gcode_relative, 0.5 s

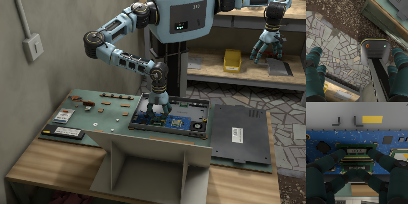R 437 -288 49, 11 -8 -99, 56 83 0, 36, tips 18 -27 131, 19 26 131, -19 6 126, -19 -8 126. L 415 269 219, 0 0 -100, 0 -100 0, 112, tips 19 66 131, 19 -66 131, -19 -66 131, -19 66 131. Base. Camera 1407 -665 925, -75 27 -60, 36 93 -3

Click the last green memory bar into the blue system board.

T1 G91 G1 X0.0 Y1.2 Z-2.4 A0.0 B0.0 C0.0 S21.6
T2 G91 G1 X-0.1 Y0.7 Z-0.1
